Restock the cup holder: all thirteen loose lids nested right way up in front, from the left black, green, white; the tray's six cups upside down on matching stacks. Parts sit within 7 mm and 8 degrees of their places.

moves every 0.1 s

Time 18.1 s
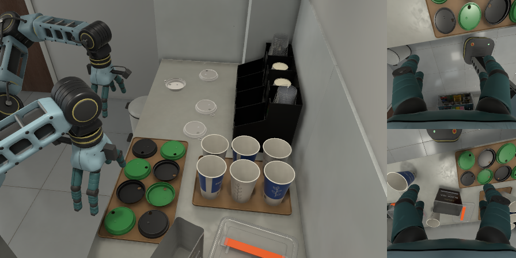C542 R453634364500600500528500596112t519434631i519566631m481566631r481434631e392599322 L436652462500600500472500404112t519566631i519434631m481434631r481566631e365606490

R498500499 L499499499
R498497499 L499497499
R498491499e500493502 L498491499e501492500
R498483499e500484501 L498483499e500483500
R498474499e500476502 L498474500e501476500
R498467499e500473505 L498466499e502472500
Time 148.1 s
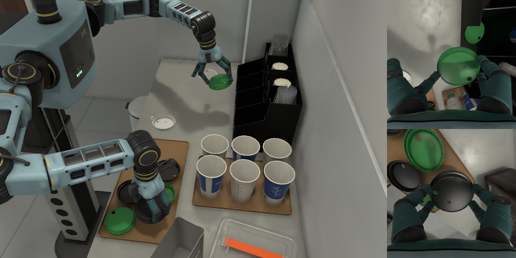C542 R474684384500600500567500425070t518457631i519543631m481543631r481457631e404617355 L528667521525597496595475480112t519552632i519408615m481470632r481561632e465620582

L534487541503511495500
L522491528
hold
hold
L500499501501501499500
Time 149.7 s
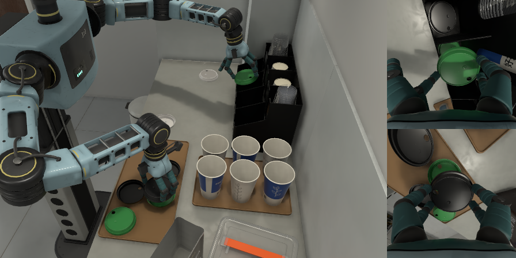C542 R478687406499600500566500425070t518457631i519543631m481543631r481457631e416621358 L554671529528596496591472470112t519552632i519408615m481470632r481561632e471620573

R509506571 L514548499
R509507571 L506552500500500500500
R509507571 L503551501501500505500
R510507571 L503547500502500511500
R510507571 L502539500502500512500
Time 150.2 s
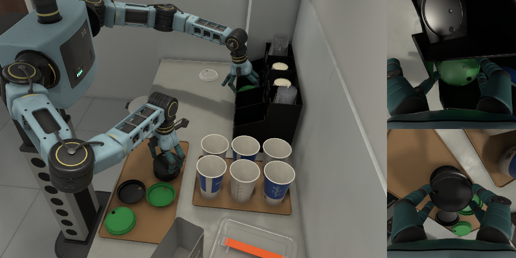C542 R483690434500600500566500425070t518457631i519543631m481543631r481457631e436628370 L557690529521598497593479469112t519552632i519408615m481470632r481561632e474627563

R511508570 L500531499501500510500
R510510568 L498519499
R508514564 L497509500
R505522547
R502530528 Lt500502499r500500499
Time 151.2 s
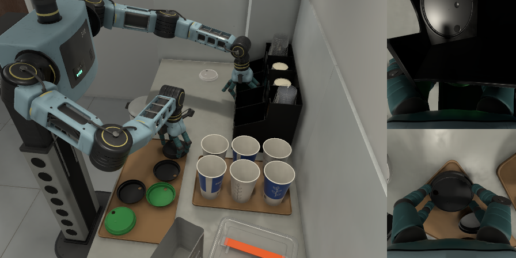C542 R487703461501600500567499425070t518457631i519543631m481543631r481457631e452637393 L557697529514599497594486469112t518555630i519412619m481472631r481564629e477629554

hold
Lt501497502i500492493r500495504
Rt501505500i499492501m499491500r499509500 Lt501497502r500494504
Ri499492501m499491500r499509500 Lt500505501i500495495m500485500r500498502
Ri499491501m499491500r499509500 Lt499509499i500499499m500482500r500498501
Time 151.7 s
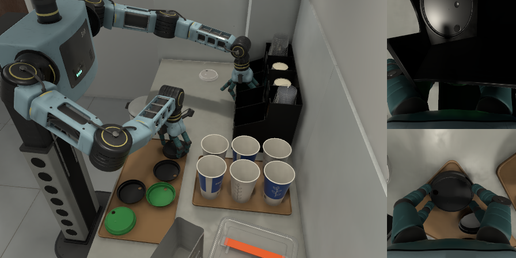C542 R487703461501600500566499425070t519457631i519543631m481543631r481457631e452637393 L557697529514599497594486469112t519554632i519405613m481469632r481562632e477629554

Ri499491500m499491500r499509500 Lt498509498i500501501m500482500r500499499
Ri499491500m499491500r499509500 Lt499502499i500502502m500492499r500501498
Lt500497499i500502501m500502499r500502498
Ri499492500m499491500r499509500 Lt501496500m500506500
Li500502501
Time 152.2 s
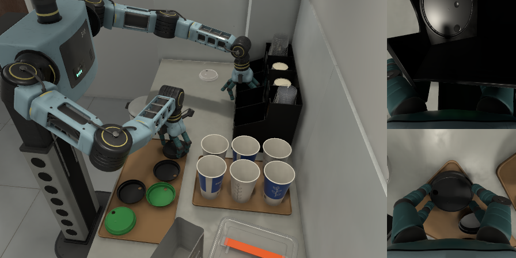C542 R487703461502600500566499425070t519457631i519543631m481543631r481457631e452637393 L557697529514599497594486469112t518558630i519407614m481457631r481562630e477629553

Lt500499500i500502501
Li500498498m500502500
Li500495496
Li500496497
Li500499500
hold
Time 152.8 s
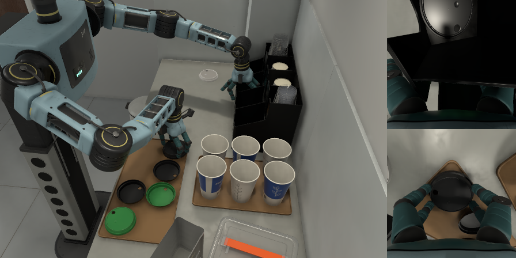C542 R487703461501600500566499425070t519457631i519543631m481543631r481456631e452637393 L557697529514599497594486469112t518557630i519406614m481460632r481563630e477629553

Li500503503
L498500499501500500500i500503503
L491503499502500503500i500503502
L484506499504500505500i500499499
L484510499i500498498
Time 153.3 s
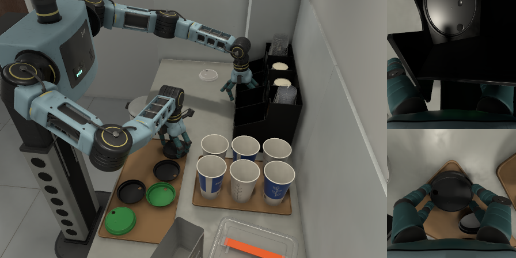C542 R487703461501600500566499425070t519457631i519543631m481543631r481456631e452637393 L555698529512599499594488469112t518557630i519410617m481460632r481563630e476629554

L489512499i500498498r500500501
L495510500t500499501
L499507500
L501503499
L502501499
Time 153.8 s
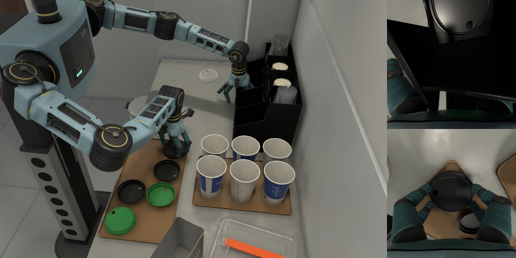C542 R487703461501600500566499425070t519457631i519543631m481543631r481456631e452637393 L553701529510599501595491469112t518557631i519408615m481460632r481563631e476631554

L501500499r500500501
L499499500
L497499500
L496499501r500499501
hold
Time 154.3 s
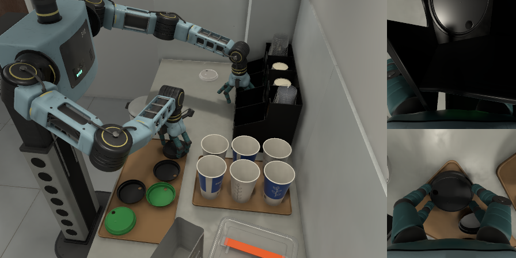C542 R487703461501600500566499425070t519457631i519543631m481543631r481456631e452637393 L553701529510599501595491469112t518556631i519408615m481460632r481564631e476631554

L497500500r500497500
Lr500499499
Lr500501498
Lr500500498
Lr500500499
Lr500500501
Lr500500501
L499499499
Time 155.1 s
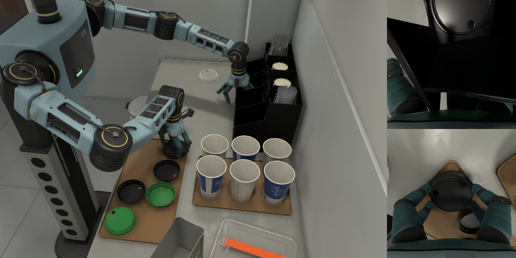C542 R487703461501600500566499425070t519457631i519543631m481543631r481456631e452637393 L552702529510600501595491469112t518556631i519408615m481460632r481564630e476631554

Lr500499501
hold
L499499499
Lr500499501
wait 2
L498485501500500498500
L498470502499500495500r500499500
L498452503497500488500
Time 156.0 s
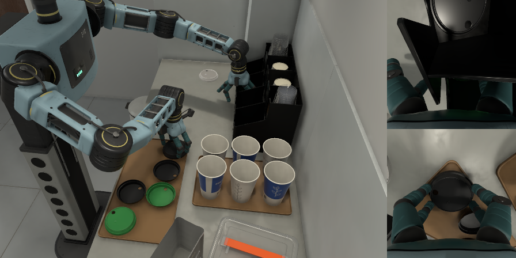C542 R487703461501600500566499425070t519457631i519543631m481543631r481456631e452637393 L552698529512599501594489469112t518556631i519408615m481460632r481563632e476629557

L497442503495500483500r500500499
L496435501496501485500
L496433497r500501500
L496442489r500501500
L496454484499500499500
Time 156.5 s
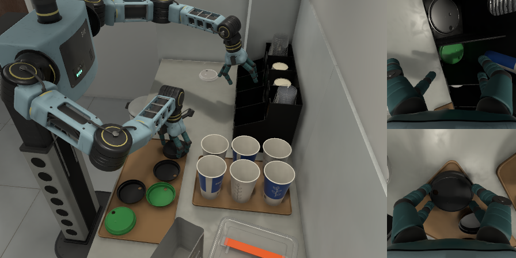C542 R487703461501600500566499425070t519457631i519543631m481543631r481456631e452637393 L552676529528596497591472469112t518556631i519408615m481460632r481563631e472622572

L496471485
L497484491
hold
hold
hold
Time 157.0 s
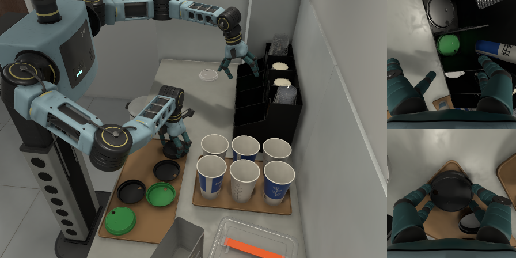C542 R487703461501600500566499425070t519457631i519543631m481543631r481456631e452637393 L551666525529596496591471470112t518556631i519408615m481460632r481563631e472619571

hold
hold
R499500500500500500500
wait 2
R499500499
R499500500500500500500
hold
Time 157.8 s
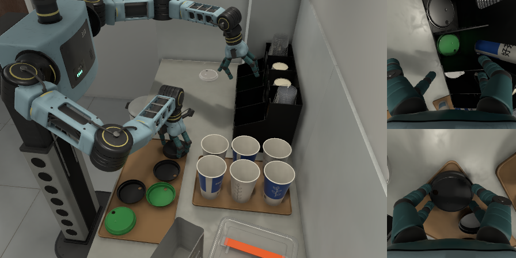C542 R487703461502600499566498425070t519457631i519543631m481543631r481457631e452637393 L551666525529596496591472470112t518556631i519408615m481460632r481563631e472619571

hold
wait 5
Rt499504500i500493501m500493500r500507500 L482496503
Rt500502500i500497500m500497500r500503500 L465493507499497500500
Rt500499500i500501500m500501500r500499500 L457495517496485502500
Rt500497500i500503500m500503500r500497500 L459501527492470505500
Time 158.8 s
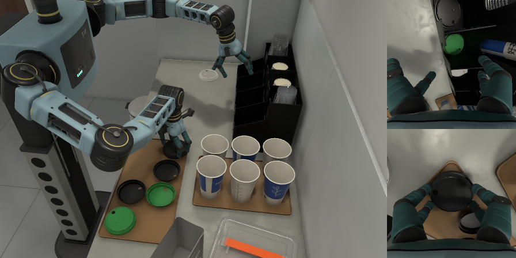C542 R487703461502600499566498425071t519457631i519544631m481544631r481456631e452637393 L544665527529596496592471474112t518556631i519408615m481460632r481563631e468619578

R499500500t500495500i500505500m500505500r500495500 L469509536488455508500
R499497499t500492500i500509500m500508500r500493500 L479515541486444509500
R499486497501499502500t500494500i500508500 L485519544486438509500
R498471494501499503500i500504500m500503500 L487519545487436509500
R494459485501498503500 L487519546488435509500
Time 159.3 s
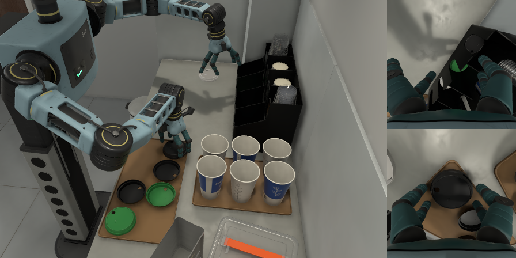C542 R487700460500600500567500425088t519448631i519553631m481552631r481449631e452636392 L535671543521598497586483548112t518556631i519408615m481460632r481563631e459621588

R487454474i500499500 L488519546489434509500
R477465456500497501500 L488520546491434509500
R468479440500496500500 L488520546492434509500
R463492430500495500500 L488519546494434508500
R460497425499495501500 L488520545495434508500e491500507
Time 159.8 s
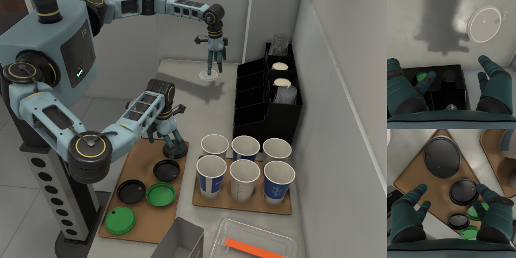C542 R480688446500600501569501428087t519448631i519552631m481552631r481449631e442629375 L531678561512599498523499597112t518556631i519408615m481460632r481563631e453623593

R459500424499495501500 L488519546496434508500
R459500424499495501500 L489519546497435507500
R459501425499495501500 L490517542499441506500
R459500424499495501500 L491515534500450505500
R458501424499495501500 L493510522500466503500
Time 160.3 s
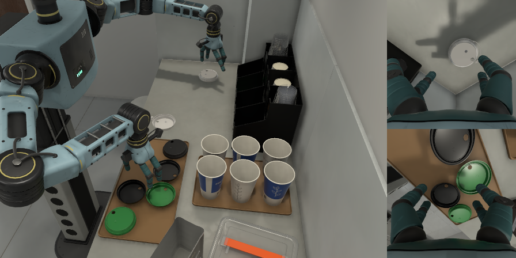C542 R463687413500600501575500434087t519448631i519552631m481552631r481449631e412621357 L526687580502600499434501575112t518556631i519408615m481460632r481563631e450623595

R459501425499495501500 L496505512
R463500433499495501500
R469500444
R480500463
R489500481
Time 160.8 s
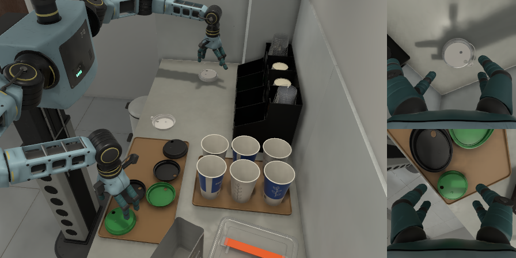C542 R449688388500600501579501438087t519448631i519552631m481552631r481449631e384610355 L525688583500600500423501564112t518556631i519408615m481460632r481563631e450624595

hold
hold
hold
hold
hold
hold
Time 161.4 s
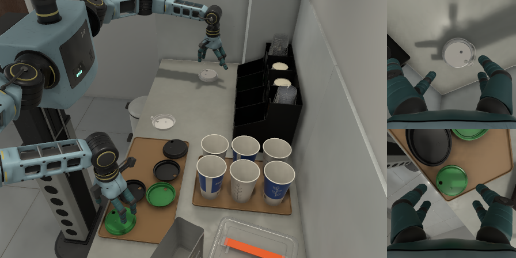C542 R448688387499600500579501438087t519448631i519552631m481552631r481449631e383610355 L525688583500600500423501564112t518556631i519408615m481460632r481563631e450624595

R499500499500499500500
hold
hold
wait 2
R499513500 L495513499500505501500
R500526500500501499500 L492526499501510501500
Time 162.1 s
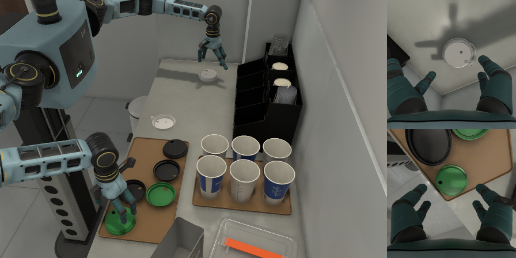C542 R448689386499600500579501439087t519448631i519552631m481552631r481449631e383610355 L525689583500600500424500565112t518556631i519408615m481460632r481563631e450624595

R500535500 L491536499501511501500
R500537501 L493538499500508500500
R499532501 L496534500500505500500
R498525501 L497527500
R498515500 L498517500
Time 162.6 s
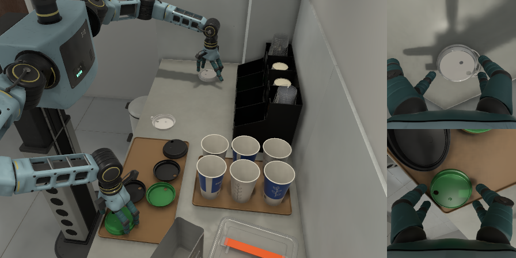C542 R449702387499600500578500438087t519448631i519552631m481552631r481448631e388613354 L523703583499600500431499573112t518556631i519408615m481460632r481563631e450628594

hold
hold
R499501500
hold
hold
Lt500497500m500513500r500497500
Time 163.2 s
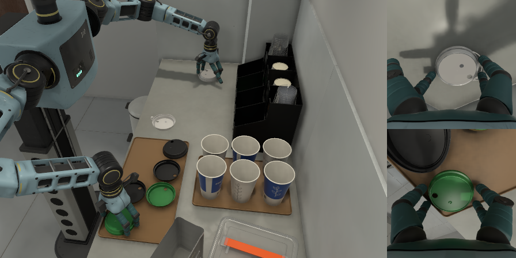C542 R449704387500600500579500438087t519448631i519552631m481552631r481448631e389614354 L523705583499600500431499573112t518556631i519408615m481460632r481563631e450629594

hold
hold
Lt501498500m500508499
Lt501497500m500511497r500498500
Lt501495500r500497500
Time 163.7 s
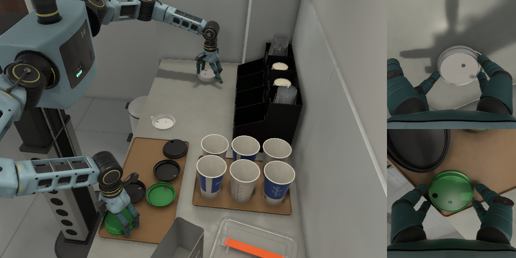C542 R449704387500600500579500438087t519448631i519552631m481552631r481448631e389614354 L523705583499600500431499573112t519554631i519408615m481470632r481562631e450629594

Lt500494500m500510498r500495501
Lt499493501r500494502
Lt498492501r500493502
hold
hold
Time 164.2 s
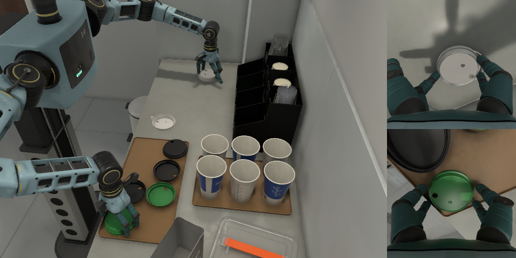C542 R449704387500600500579500438087t519448631i519552631m481552631r481448631e389614354 L523705583499600500431499573112t519553631i519408615m481469631r481560631e450629594

Rt499511500i500488500m500488500r500511500 L499498500
L499498500500500499500
Rt500511500i500489500m500489500r500511500 L499497500
Rt500501500i500497500m500497500r500502500 L499495500
Rt500504500i500492500m500492500r500506500 L499487500
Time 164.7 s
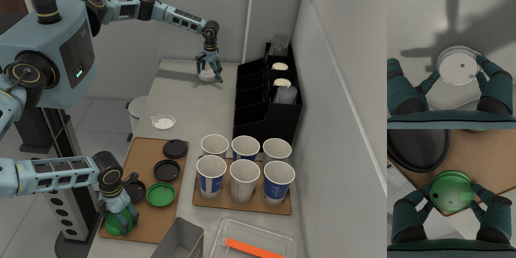C542 R449704387500600500579500438072t519456631i519544631m481544631r481456631e389614354 L523704583500600500431500573112t518552631i519408615m481469632r481559631e450628594

Rt500505500i500489500m500490500r500508500 L499479499
Rt500506500i500490500 L499471496499503499500
L500468491499507499500
Rm500492500 L501472486499514499500
R499499500r500508500 L501479482500519498500
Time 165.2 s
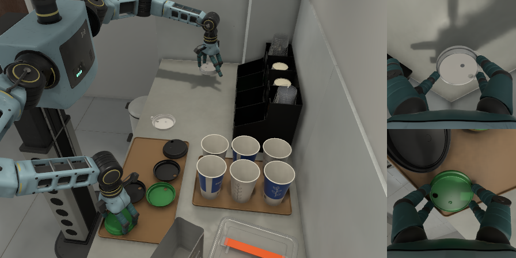C542 R449704387500600500579500438070t519456631i519543631m481543631r481457631e389614354 L523693580502600500439501579112t518552631i519408615m481469632r481559631e449625596

R499492499 L502485479500522498500
R499483499 L502488477500524497500
R499468500 L502490476500525497500
R499457500 L502490476500525497500
R499452500 L502490475501524497500
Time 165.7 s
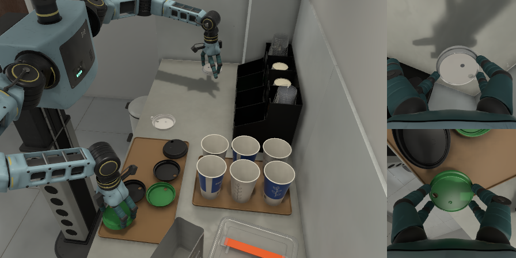C542 R449694386500600500578500438070t519456631i519543631m481543631r481457631e385611355 L525689570505600499468503595112t518552631i519408615m481469632r481559631e450624596

R498456500 L502490476501524497500
R499469500501499500500 L502490475501524497500
R499483500 L502490475501525497500
L502490475501525497500
R499498500500500500500 L502490476501525497500e508497495
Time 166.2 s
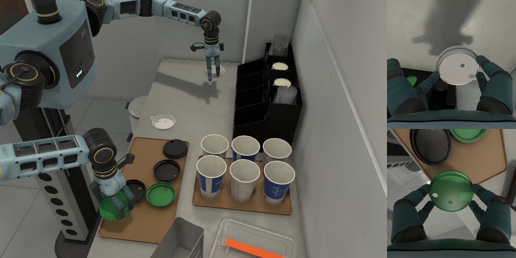C542 R449684386500600501579500439070t519456631i519543631m481543631r481457631e381608355 L526685560509600498502502600112t518552631i519408615m481469632r481559631e452625594

L503490476502524497500
L503490476502524497500
L502490476502524497500
L502490476502524497500
L502490476502524497500
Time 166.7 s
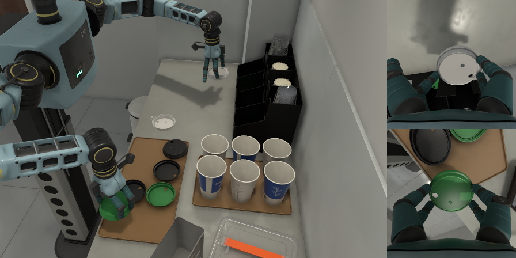C542 R449684386500600500579500438070t519456631i519543631m481543631r481457631e381608355 L527681551512599498535498594112t518552631i519408615m481469632r481559631e455624592

L502490475503525497500
L502490476503525496500
L502490476503524496500
L502490476503524496500
L502490476503524497500
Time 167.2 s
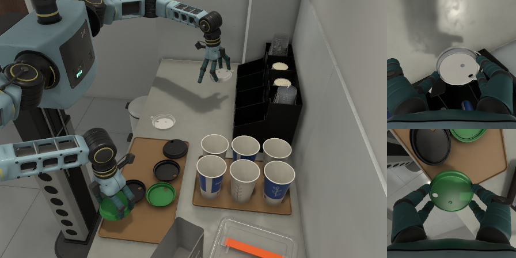C542 R449684386500600500579500438070t519456631i519543631m481543631r481457631e381608355 L529678542516599497562492578112t518552631i519408615m481469632r481559631e458624589

L502490476504524497500
L502490476504524497500
L502490476504524496500
L502490476504524496500
L502490476504524496500
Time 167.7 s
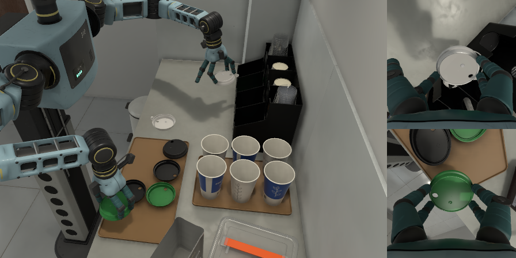C542 R449684386500600500579500438070t519456631i519543631m481543631r481457631e381608355 L530674531519598497586485549112t518552631i519408615m481469632r481559631e462623585

L502490476504524496500
L502490476505524496500
L502490476505524496500
L502490476505524497500
L502490476505524497500
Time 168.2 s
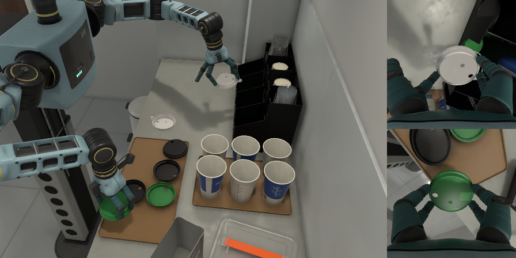C542 R449684386500600500579500438070t519456631i519543631m481543631r481457631e381608355 L531670522523597496596479520112t518552631i519408615m481469632r481559631e467623580

L502490476505524496500
L502491476506524496500
L502490476506524496500
L502490477506524496500
L502490476506523496500e510493484
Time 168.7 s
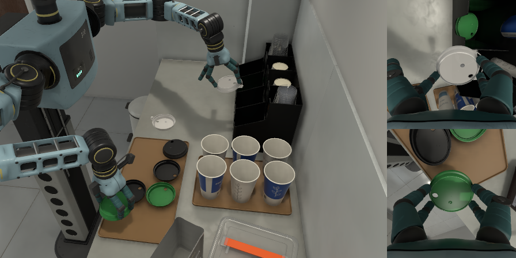C542 R449684386500600500579500438070t519456631i519543631m481543631r481457631e381608355 L533666511526596496595473482112t518552631i519408615m481469632r481559631e471621574

L502491478506522496500e509492485
Re501505499 L501493484504516497500
hold
hold
hold
